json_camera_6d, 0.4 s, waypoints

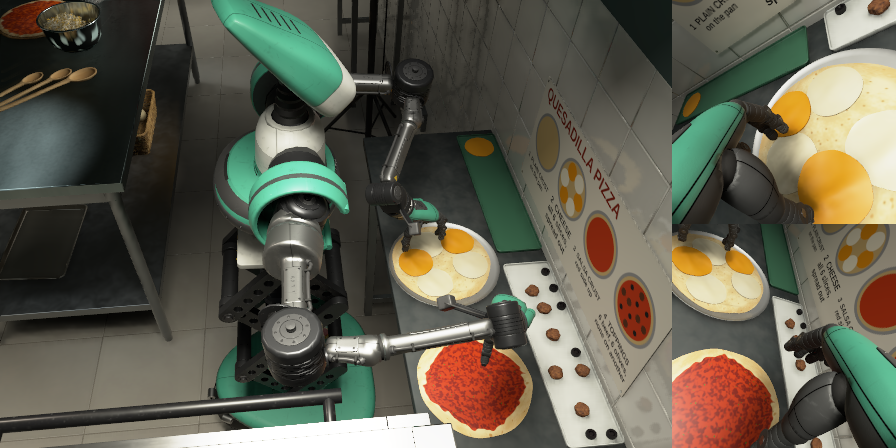R 300 210 1148, 2 67 75, 43 -68 59, 96, tips 15 -12 123, 21 106 124, 4 106 125, -13 107 122, -28 104 102. L 211 40 1469, 4 67 74, -90 35 -27, 81, tips 15 1 124, 24 -94 126, 6 -95 126, -10 -40 66, -21 -39 60. Base. Camera 1162, -1 -68 -73
{"right": {"position": [0.300, 0.210, 1.148], "rotation": [-0.903, -0.306, 0.302, 0.429, -0.681, 0.594], "gripper": 0.096, "thumb": [0.015, -0.012, 0.123], "index": [0.021, 0.106, 0.124], "middle": [0.004, 0.106, 0.125], "ring": [-0.013, 0.107, 0.122], "little": [-0.028, 0.104, 0.102]}, "left": {"position": [0.211, 0.040, 1.469], "rotation": [0.438, 0.653, -0.618, -0.898, 0.346, -0.272], "gripper": 0.081, "thumb": [0.015, 0.001, 0.124], "index": [0.024, -0.094, 0.126], "middle": [0.006, -0.095, 0.126], "ring": [-0.010, -0.040, 0.066], "little": [-0.021, -0.039, 0.060]}, "base": [0.000, 0.000, 0.000]}

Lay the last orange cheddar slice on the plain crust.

{"right": {"position": [0.300, 0.209, 1.148], "rotation": [-0.903, -0.306, 0.302, 0.429, -0.680, 0.595], "gripper": 0.096, "thumb": [0.015, -0.012, 0.123], "index": [0.021, 0.106, 0.124], "middle": [0.004, 0.106, 0.125], "ring": [-0.013, 0.107, 0.122], "little": [-0.028, 0.104, 0.102]}, "left": {"position": [0.280, -0.061, 1.563], "rotation": [0.545, 0.610, -0.575, -0.838, 0.419, -0.350], "gripper": 0.081, "thumb": [0.015, 0.001, 0.124], "index": [0.024, -0.095, 0.126], "middle": [0.006, -0.095, 0.126], "ring": [-0.010, -0.040, 0.066], "little": [-0.022, -0.039, 0.059]}, "base": [0.000, 0.000, 0.000]}
